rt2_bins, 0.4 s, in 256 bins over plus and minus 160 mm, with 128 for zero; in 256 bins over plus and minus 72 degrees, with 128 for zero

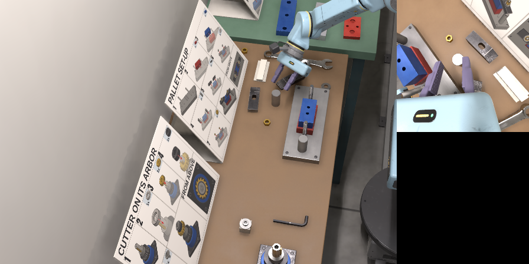R 572 54 91, 39 67 -63, 87 -50 1, 38. Base. Camera 419 1350 1617, 19 -56 -81, -97 -22 -7

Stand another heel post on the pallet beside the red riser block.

0 130 129 122 128 128 128 120 128 128 128
